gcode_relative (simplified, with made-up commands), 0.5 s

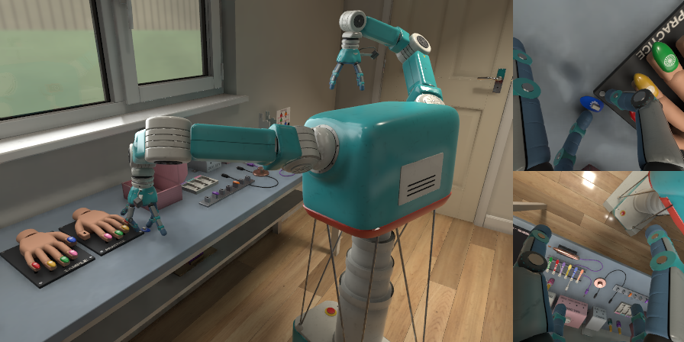R 328 -186 372, 0 0 -100, 0 100 0, 126, tips 0 -73 123, 72 0 123, 0 72 123, -72 0 123. L 374 590 19, -5 13 -99, -32 94 14, 25, tips 0 20 123, 93 0 111, 0 -19 123, -96 0 109. Base. Camera -557 834 560, 76 -53 -37, -57 -82 0

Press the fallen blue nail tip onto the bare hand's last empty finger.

T2 G91 G1 X-0.1 Y-2.2 Z2.3 A3.7 B1.0 C0.0 S12.3
T2 M100 (thumb) 0.0 -4.4 -1.4
T2 M100 (index) -1.4 0.0 1.2
T2 M100 (middle) 0.0 6.3 -2.1
